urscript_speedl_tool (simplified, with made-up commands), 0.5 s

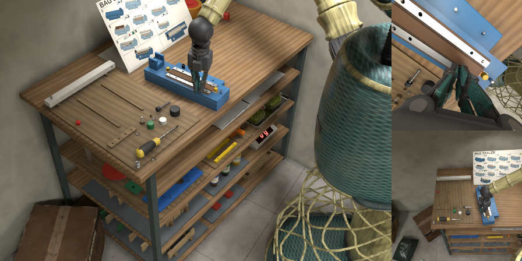R 19 1194 1453, -1 100 -5, 96 0 -27, 7. Base. Camera 1276, 0 70 71, 100 0 0

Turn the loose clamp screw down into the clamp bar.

speedl(in_tool([0.007, -0.014, 0.000, 0.11, 0.00, 2.05]), a=5)
rq_move(255)
set_base([0.000, 0.000, 0.000])
